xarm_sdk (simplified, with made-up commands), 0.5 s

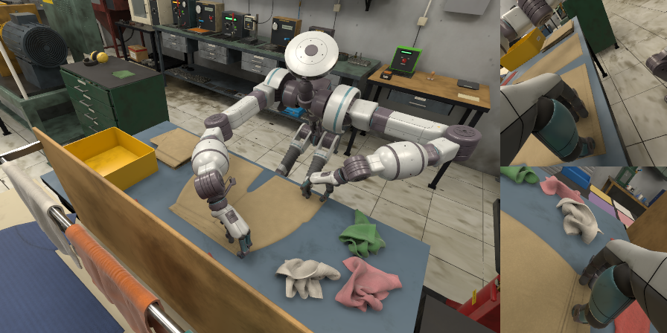R 924 174 23, 1 2 -100, 18 98 2, 40, tips 22 28 153, 29 87 154, 6 91 154. L 499 288 21, 0 -2 -100, -17 98 -2, 40, tips 22 -30 153, 30 -89 154, 6 -91 154. Base. Camera 1381 523 825, -65 -45 -61, -60 80 5
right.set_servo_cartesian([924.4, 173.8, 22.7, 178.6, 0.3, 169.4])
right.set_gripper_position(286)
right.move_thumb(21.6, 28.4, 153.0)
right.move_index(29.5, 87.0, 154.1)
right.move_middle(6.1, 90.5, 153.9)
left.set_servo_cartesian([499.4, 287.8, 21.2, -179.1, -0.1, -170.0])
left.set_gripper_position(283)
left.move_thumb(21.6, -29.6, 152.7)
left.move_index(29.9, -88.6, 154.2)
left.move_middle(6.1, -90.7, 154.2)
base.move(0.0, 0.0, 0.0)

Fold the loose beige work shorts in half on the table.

right.set_servo_cartesian([924.2, 168.6, 19.9, 178.4, 0.2, 169.4])
right.set_gripper_position(0)
right.move_thumb(23.5, 53.9, 147.8)
right.move_index(29.5, 69.2, 150.6)
right.move_middle(6.1, 77.8, 151.6)
left.set_servo_cartesian([500.2, 283.2, 19.2, -178.8, -0.3, -170.0])
left.set_gripper_position(0)
left.move_thumb(23.4, -52.9, 147.8)
left.move_index(29.6, -70.4, 151.3)
left.move_middle(6.1, -76.6, 151.7)
base.move(0.1, 0.0, 0.0)
